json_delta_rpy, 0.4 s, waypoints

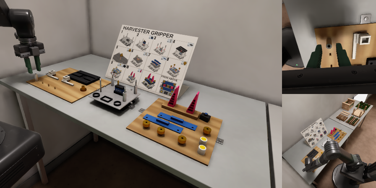R 499 232 60, 0 0 -100, 98 -22 0, 30. Base. Camera -116 -477 399, 85 24 -47, 31 -95 7

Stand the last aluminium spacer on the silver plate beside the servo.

{"arm": {"position": {"x": -0.7, "y": -1.4, "z": -29.5}, "rotation": {"roll": -0.1, "pitch": 0.0, "yaw": 0.0}}, "base": {"forward": 0.1, "left": 0.0, "turn_left": 0.0}}
